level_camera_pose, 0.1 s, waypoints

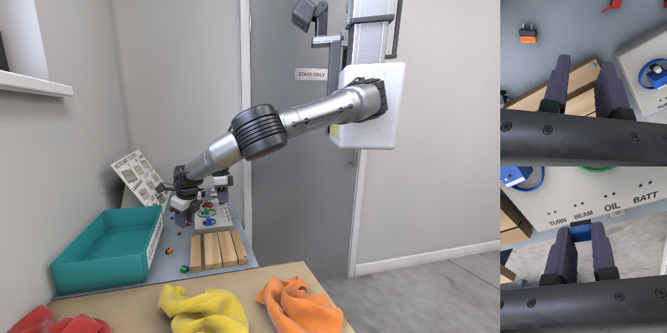R -115 340 890, 7 100 -5, -6 5 100, 19. L -231 351 720, -20 96 17, 44 -7 90, 29. Base. Camera 1292, 0 22 98, 100 1 0
R471585472507600495494505600019 L442588430480596517544493590029 B500500500

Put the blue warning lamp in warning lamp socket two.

R473591471501600500479500598000 L435593419496600503536498593029
